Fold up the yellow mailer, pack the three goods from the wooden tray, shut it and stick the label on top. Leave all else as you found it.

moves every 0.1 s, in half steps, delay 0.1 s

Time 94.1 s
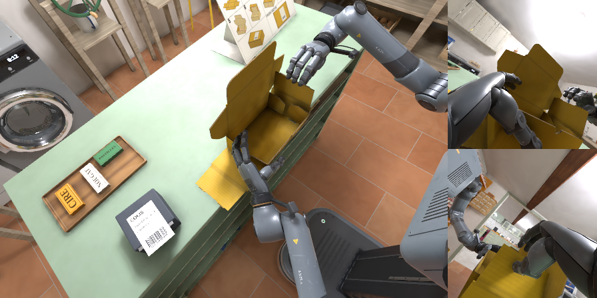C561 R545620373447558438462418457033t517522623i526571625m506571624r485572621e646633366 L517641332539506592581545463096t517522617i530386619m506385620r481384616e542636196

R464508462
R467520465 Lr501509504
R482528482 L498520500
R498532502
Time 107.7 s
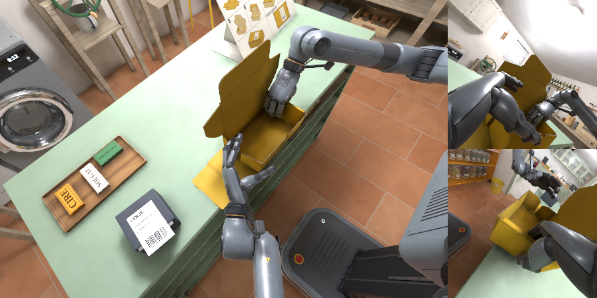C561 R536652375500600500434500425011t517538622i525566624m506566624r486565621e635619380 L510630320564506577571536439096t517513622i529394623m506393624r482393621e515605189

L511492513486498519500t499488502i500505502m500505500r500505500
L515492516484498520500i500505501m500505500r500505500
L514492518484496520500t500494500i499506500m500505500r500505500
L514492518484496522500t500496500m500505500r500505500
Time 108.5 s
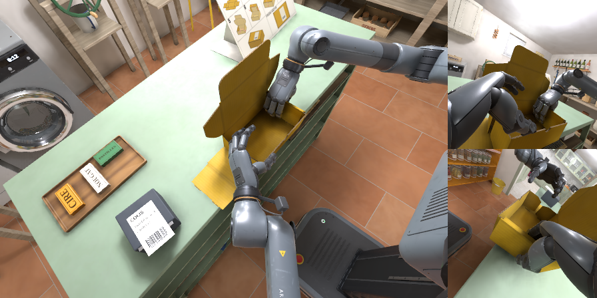C561 R536652375500600500436500423011t517538622i525566624m506566624r486565621e635619380 L515628327553540575563542434074t517496624i528406625m506405624r483405621e520611188

R498502500500490500500 L512492517484496522500t500495500i500505500m500505500r500505500
L514492518484498522500i499505500m500505500r500505500
R500500500500498500500 L515494516484498520500t500497500i499505500m500505500r500505500
L515494516486496521500t500497500i500505500m500505500r500505500
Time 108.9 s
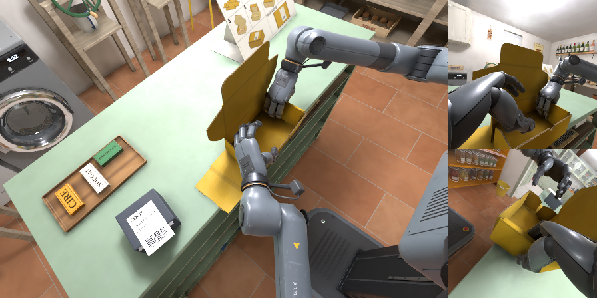C561 R535653375501600500440500420011t517538622i525566624m506566624r486565621e633619380 L517627330543557570557543430062t517490624i527413625m506411624r484411621e523619191

L514494518486496523500t500497500i500505500m500505500r500505500
L514492518484496522500t500497500i500505500m500505500r500505500
L514492518484496522500t500497500i500505500m500505500r500505500
L516494518484496520500t500497500i500505500m500505500r500505500
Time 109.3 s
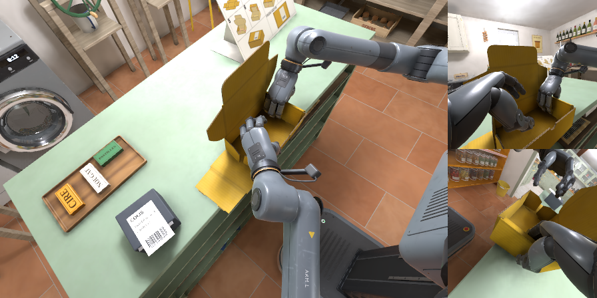C561 R535653375501600500440501420011t517538622i525566624m506566624r486565621e633619380 L520626334529571564552544427053t517487624i527419625m506417624r484417621e523625197

Rt502517494i500489497r499496498 L514494518484496520500t500497500i500505500m500505500r500505500
L514494518484498522500t500497500i500505500m500505500r500505500
L516496520484498522500t500496500i500505500m500505500r500505500
Ri500488496r499497499 L518496522486494521500t500496500i500505500m500505500r500505500
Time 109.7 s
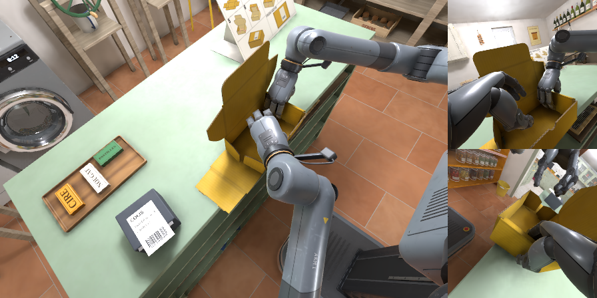C561 R535653375501600500440501420011t517538622i525566624m506566624r486565620e633619380 L523625337515582555547543423044t517484624i526425625m506423624r485423621e519628206

L521496526486492521500t500496500i500505500m500505500r500505500
L527498531486490519500t500496500i500505500m500505500r500505500
L531502535488488517500t500496500i500505500m500505500r500505500
L534506538495484512500t500496500i500505500m500505500r500505500
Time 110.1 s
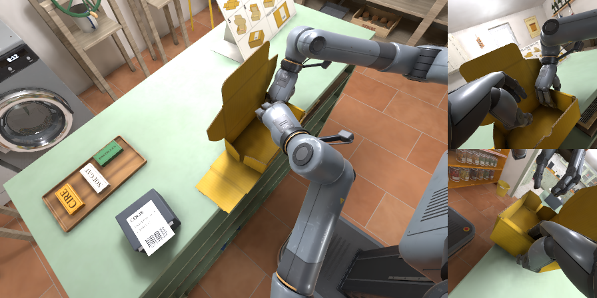C561 R535653375501600500440501420011t517538622i525566624m506566624r486565620e633619380 L527625343499588547547542422033t517479624i526431625m506429624r485429621e516631220

L534508538499482506500t500495500i500505500m500505500r500505500
L535508536502482502500t500495500i500505500m500505500r500505500
L535508536502482502500t500495500i500505500m500505500r500505500e522516562
L535508536504482502500t500495500i500505500m500505500r500505500e524512561
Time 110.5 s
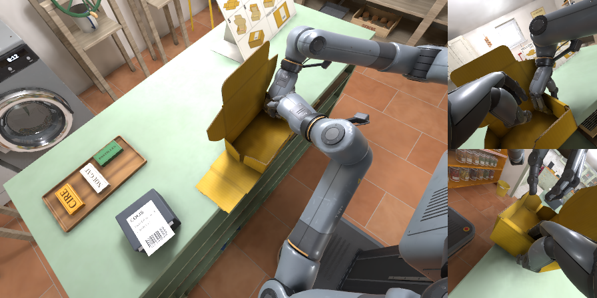C561 R535653375501600500440501420011t517538622i525566624m506566624r486565620e633619380 L534627351489589545555543429021t517474624i525437625m506436625r486436621e520636237

L535508536504482500500t500495500i500505500m500505500r500505500e528512559
L535510536504482500500t500495500i500505500m500505500r500505500
L532510537504482502500t500495500i499505500m500505500r500505500
L532508537502482502500t500495500i499506500m500505500r500505500
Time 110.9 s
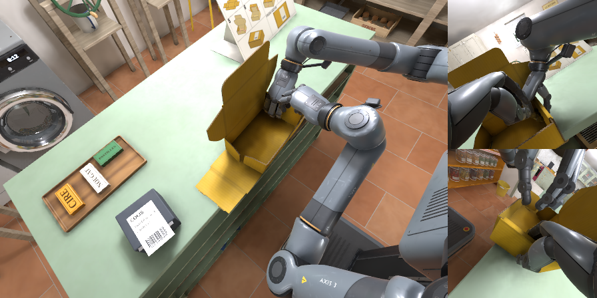C561 R535653375501600500440501420011t517538622i525566624m506566624r486565620e633619380 L542629359481587545564546439009t517468624i524443625m506442625r486442621e526639250

L533506533502482500500t500495500m500505500r500505500
L520504520502490500500t500494500m500505500r500505500
Lt500494500
L500500498t500498499i500502499m500501499
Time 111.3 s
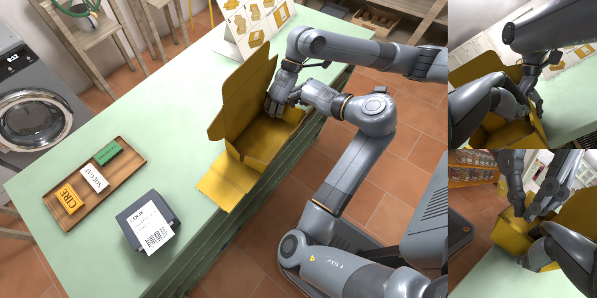C561 R536653375501600500440500420011t517538622i525566624m506566624r486565620e633619380 L547630365476586544570547446000t517462624i524448625m506448625r487448621e533640260

Lt501492497i500505498m500503499
Ri500488496m500494498r499497499 Lt502483494i499510496m500505498
Ri500488496r499497499 Lt502481493i499511496m500505498
R502500500i500487496m500493498r499498499 Lt501490497i499507498m500502499
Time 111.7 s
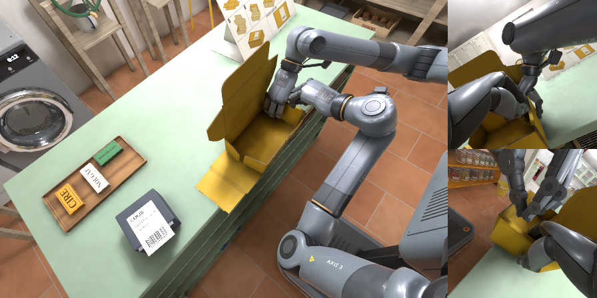C561 R535653375501600500440501420011t517538622i525566624m506566624r486565620e633619380 L547630365477586545570547446000t517458623i524449625m506450624r487449621e533640260

R502498498i500487496r499497499 Lt500499499i500502499m500499500
Ri500487496r499498499 Lt500500499
L500500500
Rt502518493i500487496r499498499 Lm500501500
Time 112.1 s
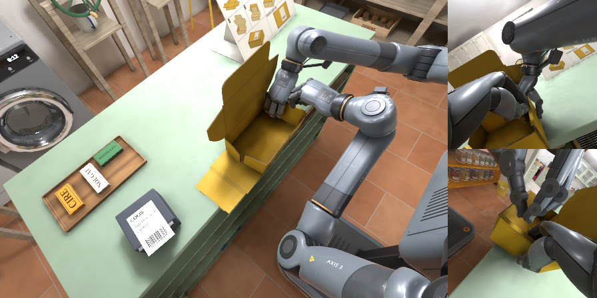C561 R536653375501600500440501420011t517538622i525566624m506566624r486565620e633619380 L547630365477586545570547446000t516460623i524448625m506449624r487449621e533640260

Ri500487496r499498500
Ri500487496r499498500 L498508500
Ri500487496r499498500 L494526501500502500500
Ri500487496r499498499 L492536501500504500500e486502479
Ri500487496r499497499 L494530499
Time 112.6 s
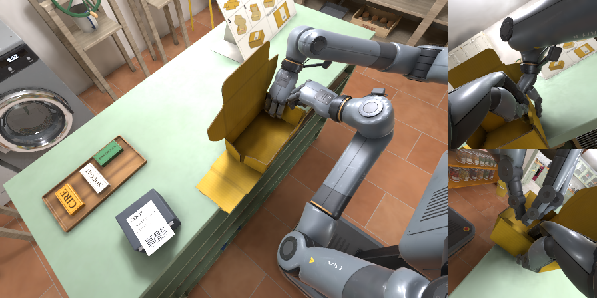C561 R536653375501600500440501420011t517538622i525566624m506566624r486565620e633619380 L546632365477586545569547445000t516460623i524448625m506450624r487449621e533640259

Ri500487496r499498499 L498520500
Ri500487496m500492497r499498499 L500522500t501490497i499507498m500503499
Ri500487496r499498499 L498528502t503482493i499513495m500506497
Ri500487496r499498500 L496532502498500500500t503478490i499516493m500508496
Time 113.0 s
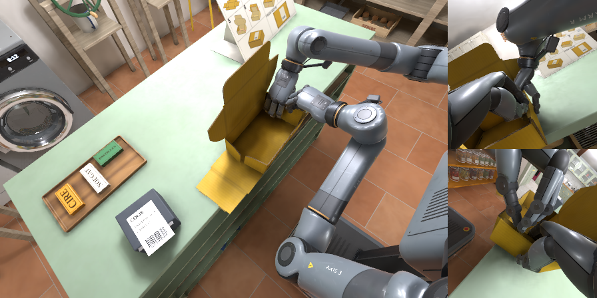C561 R536653375501600500440501420011t516538622i525566624m506566624r486565620e633619380 L546636365477586546569548445000t517456622i524447625m506449625r487449621e532640257

Ri500487496r499499500 L494534503t503481490
Ri500487496r499498500 Lt502484491m500508496
R500500500i500487496r499498499 Lt502486492i499517493
Ri500487496r499498499 Lt502487492i499517493m500507496
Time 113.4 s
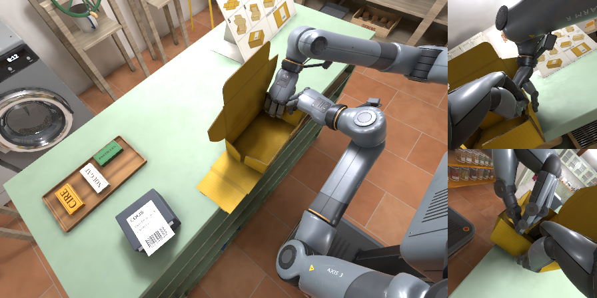C561 R536653375500600501440501420011t516538622i525565624m506565624r486565620e633619380 L547637365477585547568548445000t517450619i524445626m506449625r487449621e532641255

Ri500487496r499498499 Lt501488492i499516493
Rt502514495i500491497m500494498r499499500 Lt500493495i499512495m500505497
R500502500t502510497i500493498m500495498r499500501 L492528503t499498497i499509497m500504498
R500504500t502508498i500495499m500496499r499501501 L494532503t499501499i499506498m500503499
Rt502506498i500496499m500497499r499500500 L494534503t498504501i500505499m500502500
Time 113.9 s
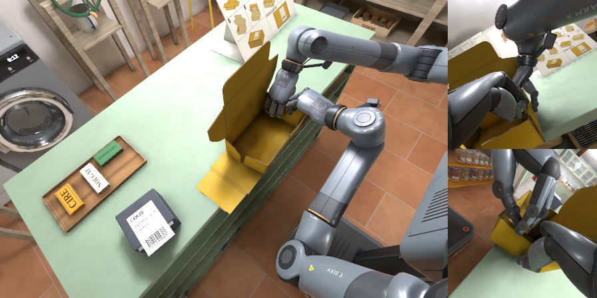C561 R536653374500600501440501420011t516538623i525566624m506565624r486565620e633619380 L547638365477585547568548445000t517450616i524445626m506449624r487449621e532641255

Rt501505499i500497499 Lt498509504i500503499m500501500
Rt501504499i500498499 L492532503t498509505i500505499
Rt501504499m500498499r500501500 Lt498508506
Rt501504499i500498500 Lt499508506
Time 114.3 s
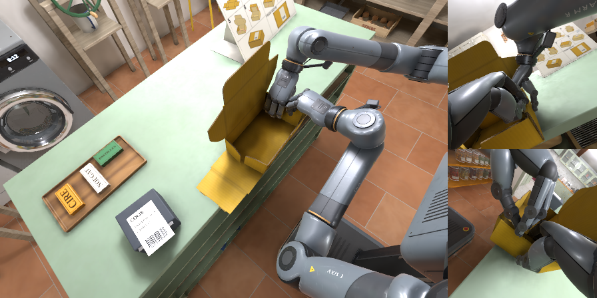C561 R536652374500600501440501420013t516537623i525566624m506566624r486565620e633619380 L547638364477585547568549445000t518449616i524443626m506448625r487449621e532641255

Rt501503499 Lt499508506i499507498
Ri500499500 Lt499508505i499509497
hold
Rt501502500m500499500 Lt499503503i499513496m500505498
Rt500501500i500499500m500500501 Lt500495499i498518493m500507496
Rt500499500i500501500m500501500r500501500 Lt502489496i498523491m500509495
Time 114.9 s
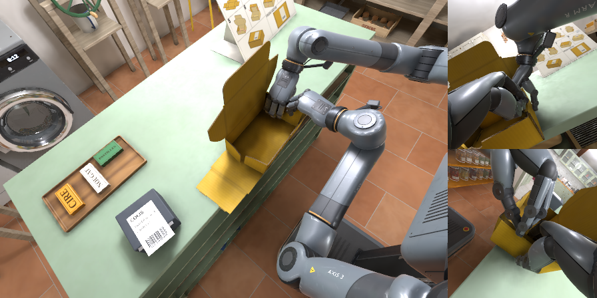C561 R536652374500600501440500420014t516536623i525566624m506566624r486566620e633619380 L547638364477585548568549445000t518447617i524441627m506447625r487449621e532641255

Rt500499500i500502500m500502500r500502500 Lt502489496i498523490
Rt500498500i500503500m500503499r500503500 L489530507t502489496
Rt500497500i500503500m500503500r500503500
Rt501488500i501507500m500507500r499507500
Ri500505500m500505500
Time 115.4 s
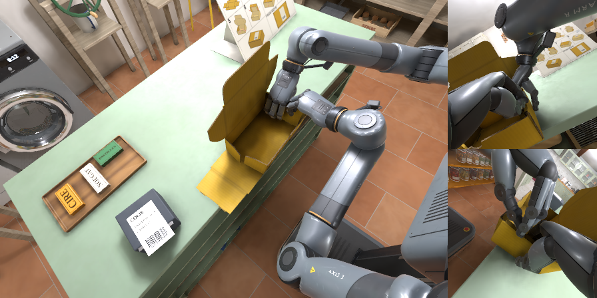C561 R536653374500600500440501420019t515533623i526569624m506569624r485569620e633619380 L547638364477585547568549445000t518445617i525441627m506447625r487449621e532641255

Rt501491500i500502500m500502500r500503500
Ri500498500m500499500r500498501
hold
hold
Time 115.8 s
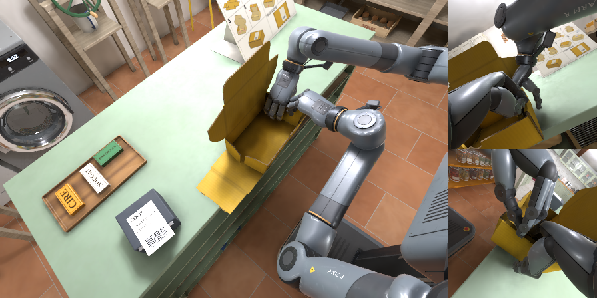C561 R536653374500600500440501420034t516523623i526573624m506573624r485574621e633619380 L547639364477585547568549445000t518445617i525441627m506447625r487449621e532641255

L489518505
L494498503
R496500504 L498476502e499494514
R494492497 L502456498m500509496e498492520
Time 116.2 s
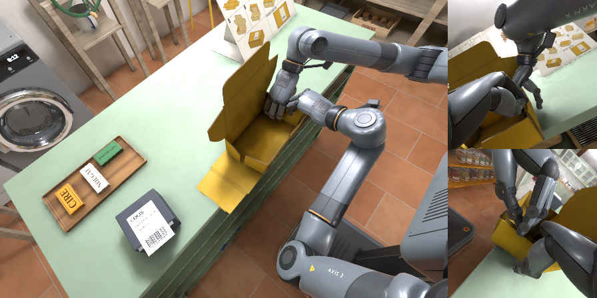C561 R536653374500600500440500420033t516522623i526572624m506572624r485572621e633619380 L547638364477586546568548445000t518446618i524442626m506448625r487449621e532641255

R495486493 L507454495e500494518
R497486494 L505476494
R495486493
R493486493 L500500500m500508495
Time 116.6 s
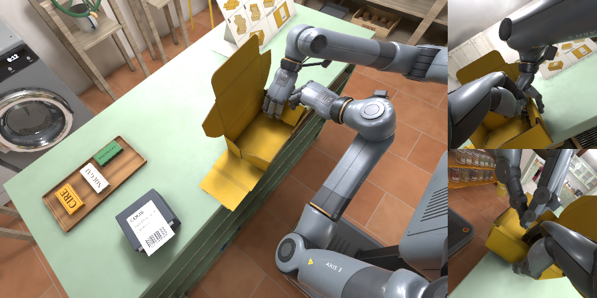C561 R535650374500600500440500420035t516521624i526572624m506572624r485572621e632618381 L547631364477586545569547444000t518447618i524442626m506449625r487449621e532640259

R494490495i500500501 L500500500
R498494498 Lt502491495i498520492m500507496
Rt501501500 Lt500498499i499516495m500505498
R500500500 Lt499506501i499511497m500503498
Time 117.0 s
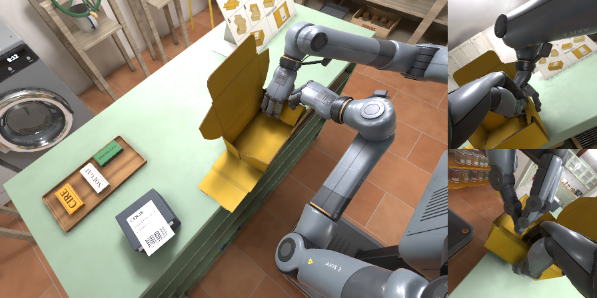C561 R534648373501600500440500420035t516521624i526573625m506572624r485572621e631618381 L547630364478586545569547444000t518447618i524442626m506449625r487449621e532640259

Rt501502500i500499499 Lt499511503i499507499m500501500
Rt500502500i500498499 Lt498510502
Lt498509502i500505499
R500504500t500503500i500498500r500497500 Lt498508502i500502499m500498500r500499500
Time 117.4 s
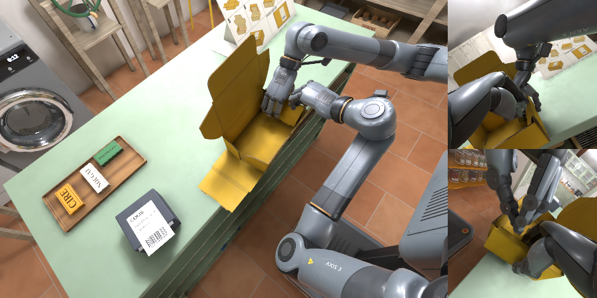C561 R534648373501600500440500420035t517521624i526572625m506572624r485572621e631618381 L547631364478586545569547444000t518452619i524444626m506450625r487449621e532640259

R498510500t500507499i500496500m500498500r500494500 Lt498512503i500498501m500493501r500495500
R498516502500502500500t501511498i500494499m500497499 Lt498516503i500497500m500486503r499493500
R498518502500504500500t501508498i500495499m500498499 Lt499514502i501488502m500491501r499493499
R498514500t501511497i500494498m500498499r500496499 Lt500508501i501490500m500494499r499493500
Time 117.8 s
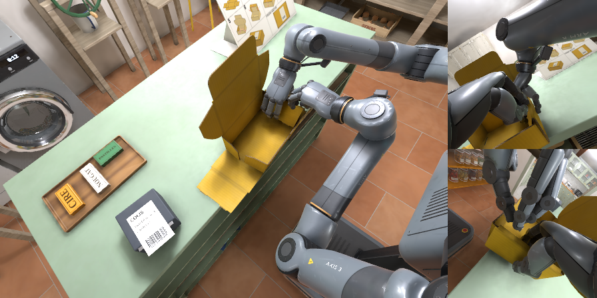C561 R533650373501600500439500420029t517525623i526570625m506571624r486568622e631618381 L547630364477586545569547444002t516463621i524446626m506444626r487445621e532640259

R500506502t501517495i499490497m500496499 Lt500503501i501492500
R502504502t502520494i499489497m500495499r500497499 Lt501499501i499508498m500507499r500504501
R502500502t502518495i499487497m500494499r500495498 Lt501498501m500506500r500504500
R502498502t501513496i499487496m500494499r500494498 Lt501497501i499509499m500506500r500505500
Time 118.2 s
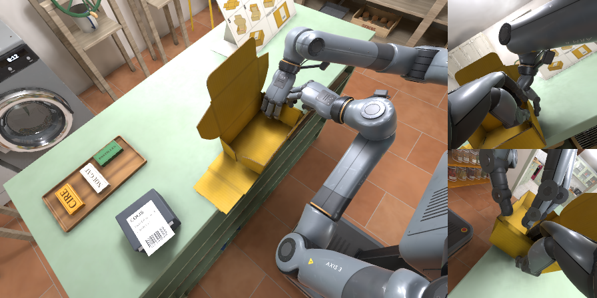C561 R533652373501600500439500421013t517536620i525565623m506567623r486565621e631619380 L547631364477586545569547444015t516471622i525439627m506440625r486439621e532640259

R504498502t501512496i499486496m500494499 Lm500505500r501506500
R504498504t502513496i499485496m500494499 Lt500497500i500502499
Rt502514495i499486496r500496499 Lt500496500
R502500502t502515495m500495499 Lt500495500i500501499
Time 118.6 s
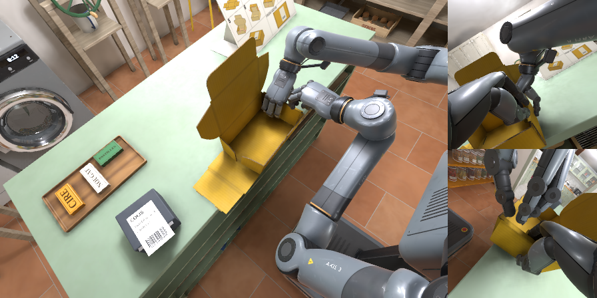C561 R534652374501600500439500421008t517538621i525562624m506563623r486562620e632619380 L547631364477586545569547444004t516468623i524448625m506448625r487447621e532640259

R504500502t502516494i499486495m500494498 Lt500495501
R504498502t502517494r500497499 Lt500495500
R502498504i499485495 Lt500495500
Lt501496499i500502500m500501499
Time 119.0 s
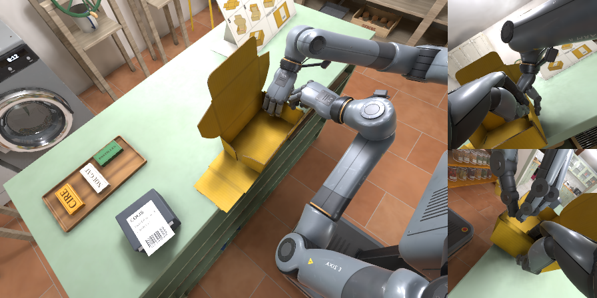C561 R534652375501600500439500421007t517538621i525561624m506561623r486561620e632619381 L547631364477586545569547444000t516462624i524449624m506449625r487448621e532640259

Lt502489496i499507498m500504498
R502500500i499485494m500493497r500497499 Lt503480492i499512495m500506497
Lt502485494i499509496m500504498
Lt501494498i500504498m500501499
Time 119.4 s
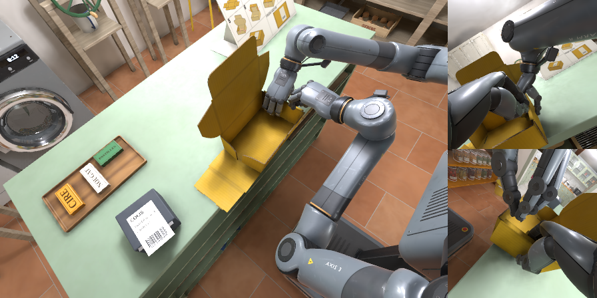C561 R535652375501600500439500421006t517538621i525560624m506561623r486561620e632618381 L547631364478586545569547444000t516458623i524449625m506450624r487448621e532640259

Lt501499500i500502499m500499500
Lt501499499i500501499
Lt501499499m500501500
Lm500501500
L496508502
R500502498 L489522507i500502500
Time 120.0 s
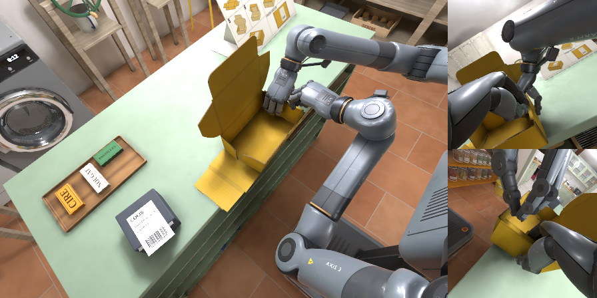C561 R535652375501600500439500421006t517538621i525560624m506561623r486560620e633618381 L547631364477586545569547444000t516460623i524448624m506450624r487448621e532640259

R500504498 L487530509
R500504500 L491526505
L496520500
L498522500t501495498i500504498m500501499
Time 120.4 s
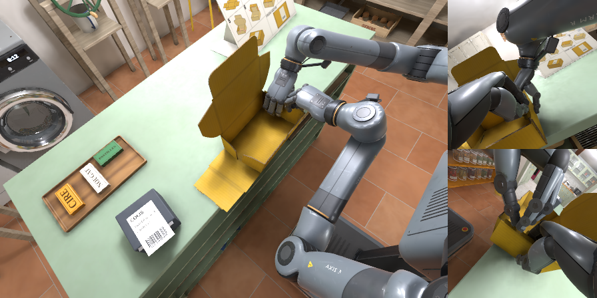C561 R535652375501600500439500421006t517538621i525560624m506560623r486560620e633619380 L545635365477586545568547444000t517459622i524448625m506450624r487448621e531640257

L496526502t501487495i499510496m500504498
Rt503517494m500492497r500498500 L496532504t502480491i499516493m500507496
L494532503t502481491m500508496
L492530503
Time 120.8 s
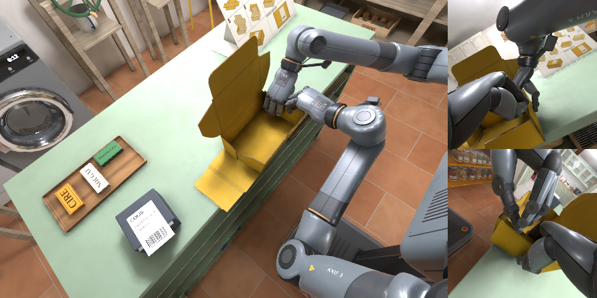C561 R535652375500600500438500421006t517538621i525560624m506560623r486560620e633619380 L546637365478586547568548445000t517453620i524446625m506449624r487448621e532641256

L489528505496500500500t502486492
Li499516493m500507496
Lt501487492
Rt503512497i499490497m500494497 Lt500492495i499512495m500505498
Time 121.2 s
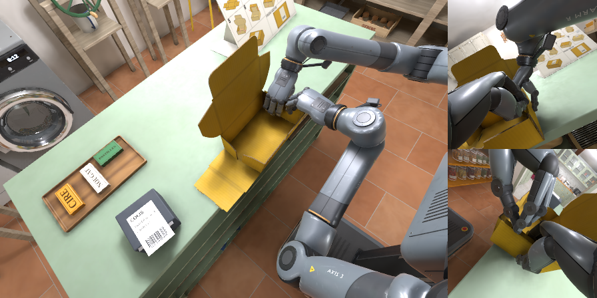C561 R535652375500600500438500421005t517538622i525560624m506560623r486560620e633619380 L546637365478585547568548445000t517451618i524446625m506449624r487448621e532641255

R498506502t503507498i500492498m500495497 L489530505t500497497i499509497m500504499
Rt502505499i500494498m500496498 L491532505t499500498i499507498m500503499
Rt502504499i500495498m500497498r500499500 L491534505t498502500i500506499m500502499
R500506502t501503499i500496498m500498499 L489532505t498505503i500506499
Rt501503499m500499500 Lt498507505i500505499m500501500
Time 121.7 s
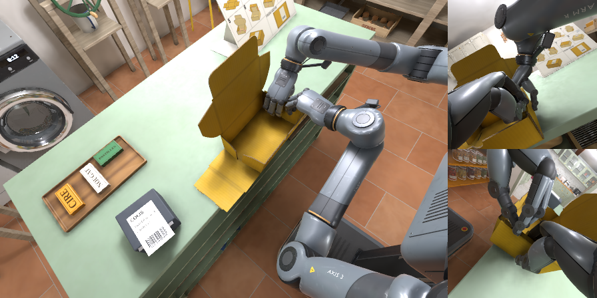C561 R535652375500600500439500421008t517536623i525560624m506560623r486560620e632619380 L546638365477585547568549445000t518451616i524444626m506450624r487448621e532641255

Rt501503499i500496499 Li499507498
R500506504 Lt499506505
Rt501503500m500499500 Li499508497
L489532507
Ri500497499 Lt499506504
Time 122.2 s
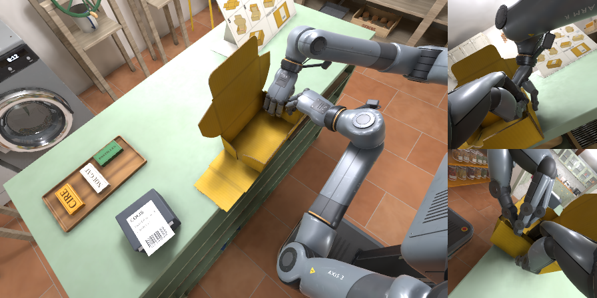C561 R535652375500600500439500421009t517535623i525560624m506560624r486560620e632619380 L546638364477585548568549445000t518450617i524443627m506449625r487448621e532641254

L489520507498502496500
R500504504 L491498505505506490500t499507505i499510497e485496484
R500500504 L491486505509508489500e483496484
R500498504t500502499 L496488504507506493500t499504503m500502499
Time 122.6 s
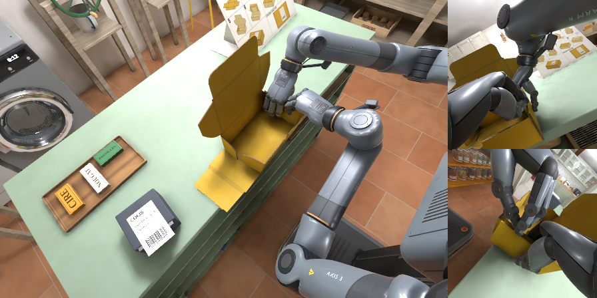C561 R535652375500600500439500421009t518535623i525560624m506560624r486560620e633619380 L546637365481585550568548444000t518451618i524443626m506449625r487448621e530641253

Rt500504499i500496500r500500501 Li499509497
R502498500
L500504498
Rt499506498i500495498m500498499r500498499 L500514500
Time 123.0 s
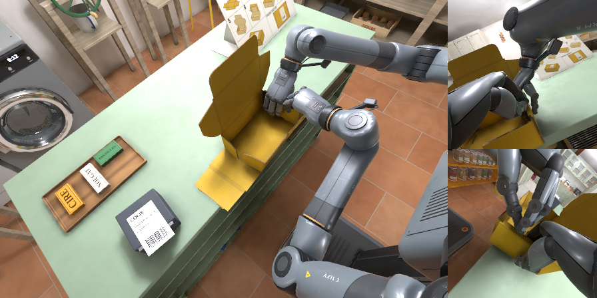C561 R535652375500600500439500421010t517534624i525560625m506560624r486560621e633619381 L545636365485584553568547444000t517452620i524444626m506450625r487448621e529641252

L500520500t500505502i499507497m500501499
R500502500 L500522500t499506502i499506498m500500499
R500502500 L500526500i499507498m500501499
R498504500 L498524502t499506502i499509498m500502499
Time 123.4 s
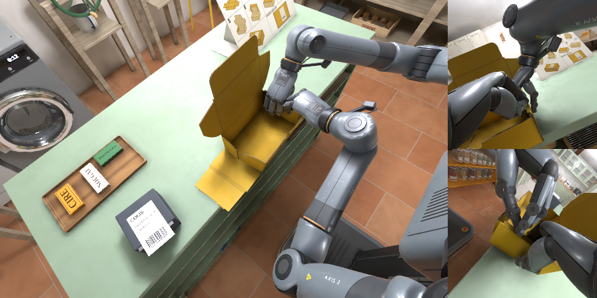C561 R535652375501600500438500421009t516534623i525559624m506559623r486559621e633619381 L546637365485583554568548444000t518450619i524443626m506448625r487448621e530641251

R498506500 Lt498508503m500503499
Lt498508503i499509498
hold
Lt498508502
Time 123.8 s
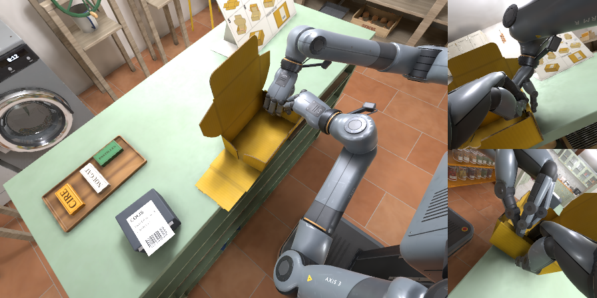C561 R535652375500600500438500421008t516534623i525558624m506559623r486558620e633619380 L546638365485583554568549445000t518449618i524442627m506448625r487448621e530641250

Lt498509502i499508498
L494502501t498508503
R500502502 L488460495496500498500t498507504i499508498e493492513
R500500500t501505499i500498500 L478436484503504494500t499507504i500502500m500499500r500498500e482490496
L465450464511514487500t499517504i501491501m500486502r499492501e471492445
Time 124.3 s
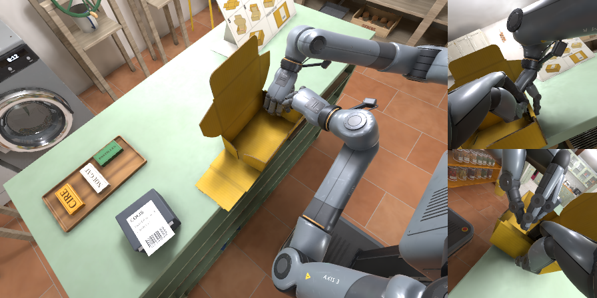C561 R535652375500600500439500421008t516534623i525558624m506559623r486558620e633619380 L544632364486583553568547444000t517455619i524445626m506451624r487448621e529640251

L455476449516522481500t499530504i502476501m500475502r498473501e466492400
L451486445518524480500t499534502i503470500m500468500r497470500e470484382
L453492447518524480500t500523500i502479498r498478499e478476381
L455494449518524480500i501487498r499489498e481466386
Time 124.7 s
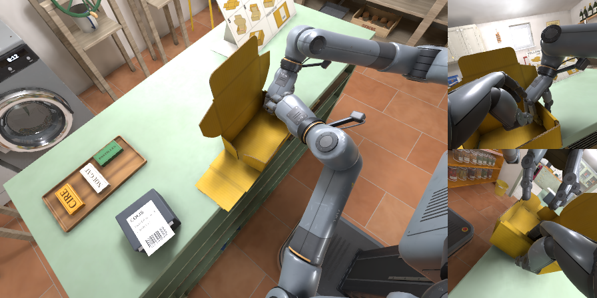C561 R535652375501600500439500421008t516534623i525558625m506559623r486559620e633619380 L535627354507577563565545439047t516485624i526421627m506422626r485421622e522638233

L455496451518522480500i500496498e487458392
L455500451518520478500e496454401
L456504453521518476500t500503501i500498499m500497500r500497500e505458414
L460508458521514476500t500508501i501492500m500491500r499492500e511464429
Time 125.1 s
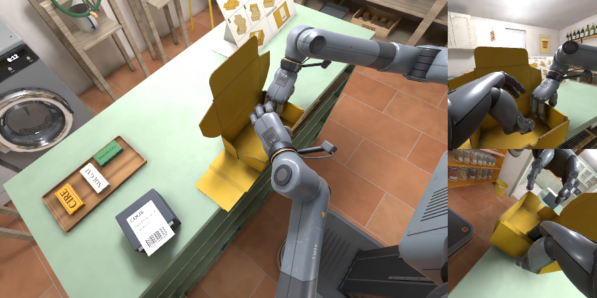C561 R535652375501600500439500421008t517534623i525559625m506559623r486559620e633619380 L526626343529565570561543434061t516492623i527415625m506415625r484415621e519629209

Rt502505499 L462512460521512474500t500510501i501490500m500489500r499490500e514472443
L464516462523510472500e517480455
L467516465523508472500
L469514467521506472500
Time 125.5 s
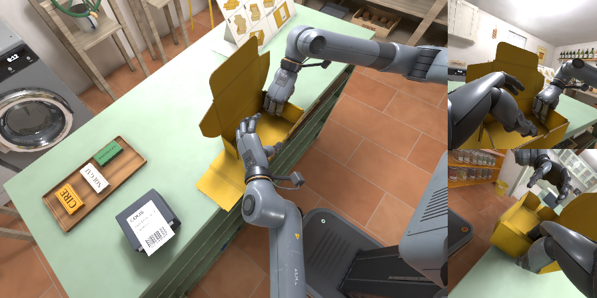C561 R535652375500600500439500421008t517535623i525559625m506559623r486559620e633619380 L518628335547546575564542435081t516502624i528405625m506404625r483405621e521622196

L467510467521506472500
L467508465521506472500
L468504463521508472500
L468502461521508472500
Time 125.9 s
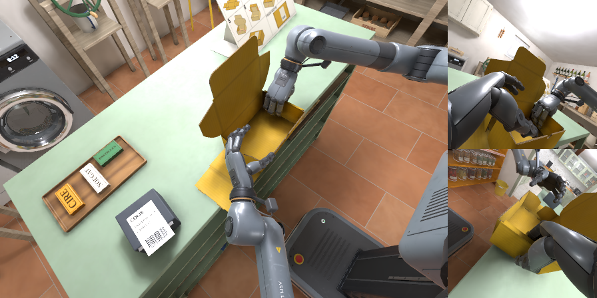C561 R535652375500600500439500421008t517535623i525559625m506559623r486559620e633619380 L511629327559522578569537438082t516503624i528405625m506404625r483404621e523619191

L473500469516506478500
L487502485
L498500496502500498500
hold
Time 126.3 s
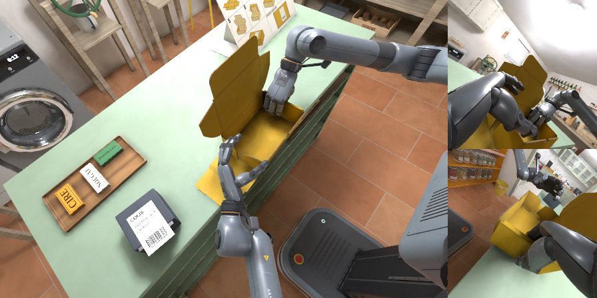C561 R535652375501600500439500421008t517535623i525559625m506559623r486559620e633619380 L507629322564507577571534438082t516503624i528405625m506404625r483404621e521615189

hold
Lt500501500i500498500
Rt500505499m500499501 Lt500508498i501490496m500495498r500498500
Lt500519494i502480492m500483494r499489497
Lt500529486i503473485m500473488r498477492
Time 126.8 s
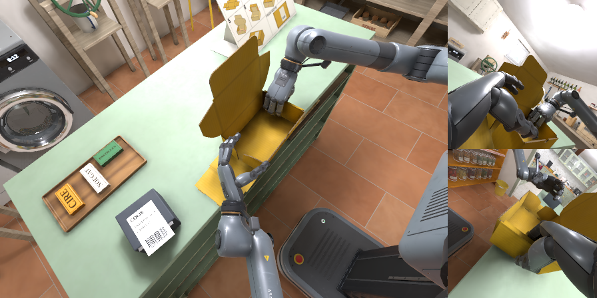C561 R535652375501600500439500421008t517535623i525559625m506559624r486559620e633619380 L507629322563507577571535439091t516507623i529399623m506401624r483403621e522616189

Lt501526484i503476485m500474486r497474488
Lm500484491r498477487
Li501493495m500491494
Lt500503497r499493495
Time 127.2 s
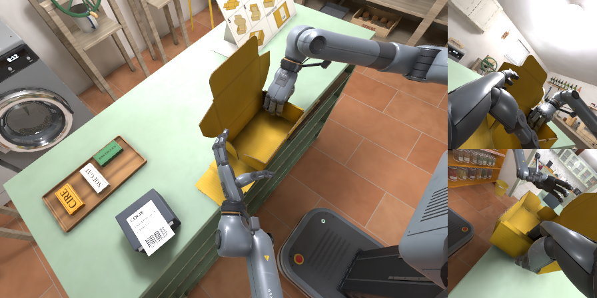C561 R535652375501600500439500421008t517535624i525559625m506559624r486559620e633619380 L507629322563507577571535439096t517535608i532372607m506372610r480374608e522616189

Lm500497498
L500504504t500495504i499505504m500506505r501506505
L501508508t500491509i499511509m500512510r501512510
L501512512t500489509i499512510m500513510r501513510
